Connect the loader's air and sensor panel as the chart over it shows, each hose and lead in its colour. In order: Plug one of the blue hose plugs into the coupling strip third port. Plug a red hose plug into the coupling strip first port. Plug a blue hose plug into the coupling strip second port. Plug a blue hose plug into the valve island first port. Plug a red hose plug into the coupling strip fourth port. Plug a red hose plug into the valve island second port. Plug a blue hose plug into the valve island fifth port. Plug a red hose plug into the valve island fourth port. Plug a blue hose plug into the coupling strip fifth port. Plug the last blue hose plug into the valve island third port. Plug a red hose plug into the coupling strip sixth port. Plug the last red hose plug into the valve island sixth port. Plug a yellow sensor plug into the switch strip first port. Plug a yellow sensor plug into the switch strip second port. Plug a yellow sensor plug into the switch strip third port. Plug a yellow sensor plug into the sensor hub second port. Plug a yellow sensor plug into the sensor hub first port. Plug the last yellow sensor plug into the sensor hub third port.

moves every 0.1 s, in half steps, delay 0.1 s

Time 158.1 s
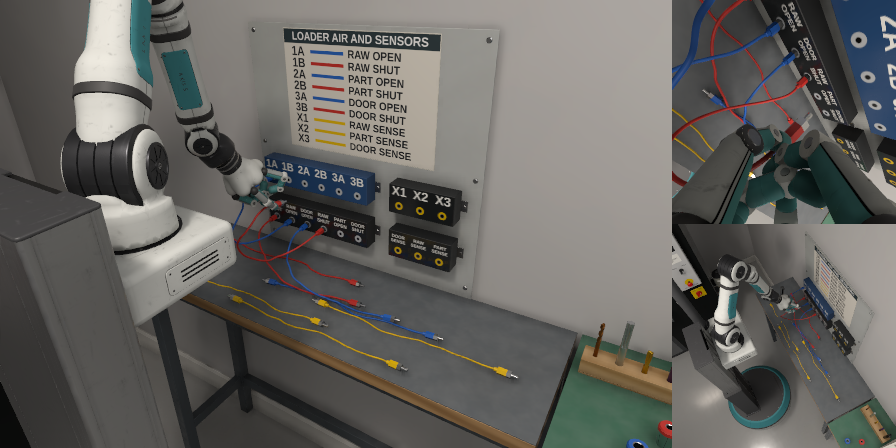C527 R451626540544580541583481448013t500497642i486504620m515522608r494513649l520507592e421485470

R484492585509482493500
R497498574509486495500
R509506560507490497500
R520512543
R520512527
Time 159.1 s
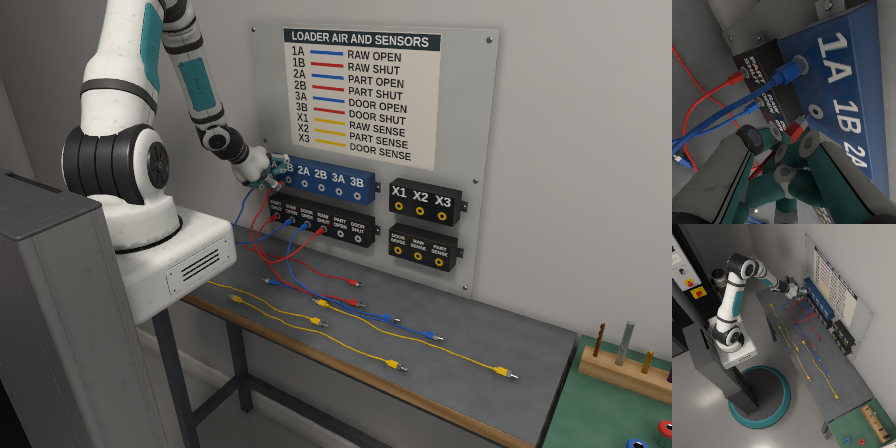C527 R451628565542575552589479459014t500497642i486504620m515522608r494513649l520507592e422493481

hold
hold
R502498502502510498500
R503496507504516499500
R503498505502512498500
R504498503
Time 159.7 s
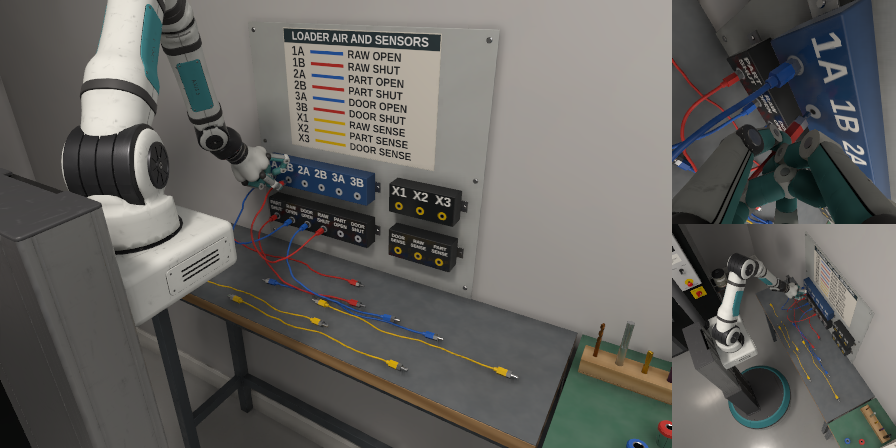C527 R452627567546574550585479452013t500497642i486504620m515522608r494513649l520507592e421494482

R504498501
R504498501
R504498501
R504498501
hold
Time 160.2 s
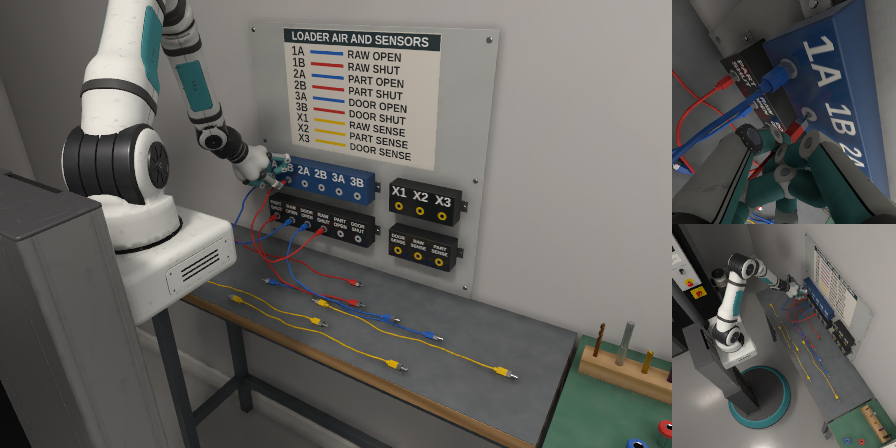C527 R453628568547573549585479451013t500498642i486504620m515522608r494513649l520507592e422495483

hold
R507496507
R514496514
R517496521
R515498520t500498502
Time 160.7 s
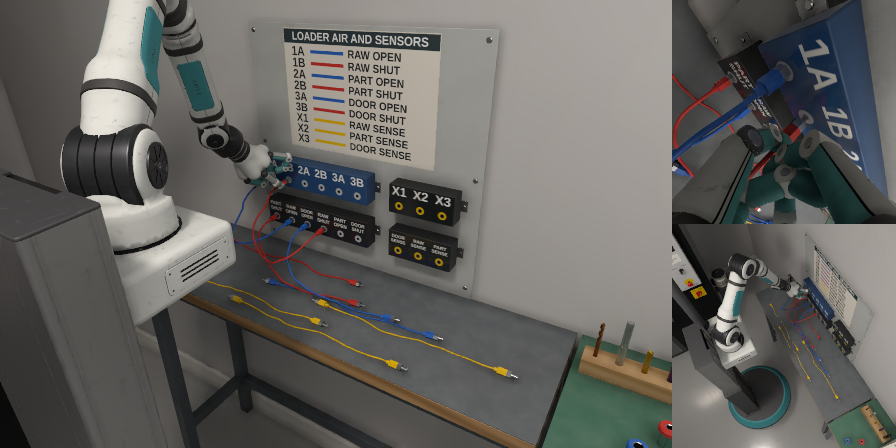C527 R454627570547573549585479451011t500501639i486504620m515522608r492510649l520507592e423496484

R508498511
R503498505t500497502
hold
Rt500497500
R500498498t500495500
